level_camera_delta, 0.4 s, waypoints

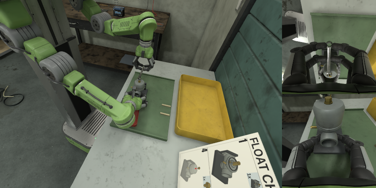R 14 552 505, 21 48 85, 97 0 -24, 29, tips 18 -22 146, 18 22 146, -18 50 146, -18 -49 146. L 43 471 653, 0 100 0, 97 0 -24, 9, tips 18 13 129, 18 -13 129, -18 -11 128, -18 12 128. Base. Camera 591, 5 72 69, 100 -7 0

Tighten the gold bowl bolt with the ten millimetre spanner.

R498507499501500500485t500531484i500457475m500445485r500554485 L474500508501475500491t501491494i500516489m501515489r501486491 B500500500
